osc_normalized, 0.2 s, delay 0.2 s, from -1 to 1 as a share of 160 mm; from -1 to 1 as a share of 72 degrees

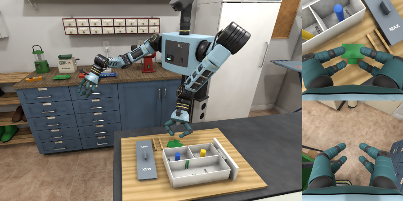R 641 -243 143, 64 -1 -77, -1 -100 0, 30, tips 19 -23 131, 19 23 131, -19 24 131, -19 -23 131. L 435 322 48, 51 28 -81, 48 -88 0, 27, tips 19 22 109, 19 -22 109, -19 -21 109, -19 22 109. Base. Camera 938 747 571, -57 -69 -45, -77 64 0

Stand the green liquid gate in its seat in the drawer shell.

[0.000, 0.000, 0.000, 0.000, 0.000, 0.000, 0.47, 0.000, 0.000, 0.000, 0.000, 0.000, 0.000, 0.000, 0.000, 0.000, 0.000, 0.000, 0.000, 0.001, -0.003, -0.017, 0.000, 0.000, 0.000, 0.51, 0.000, 0.000, 0.000, 0.000, 0.000, 0.000, 0.000, 0.000, 0.000, 0.000, 0.000, 0.000, 0.000, 0.000, 0.000]
